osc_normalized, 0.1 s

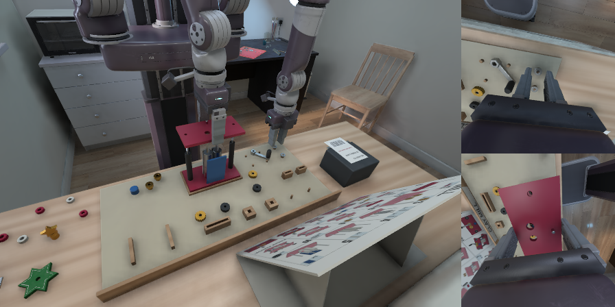R 389 -13 185, 0 0 -100, -100 1 0, 86. L 353 253 44, 0 0 -100, 2 100 0, 28. Base. Camera 815 -184 497, -67 37 -65, 44 90 5

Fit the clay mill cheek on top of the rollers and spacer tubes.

[0.004, 0.000, -0.041, 0.000, 0.000, 0.000, -0.61, 0.000, 0.000, 0.000, 0.000, 0.000, 0.000, 0.41, 0.000, 0.000, 0.000]
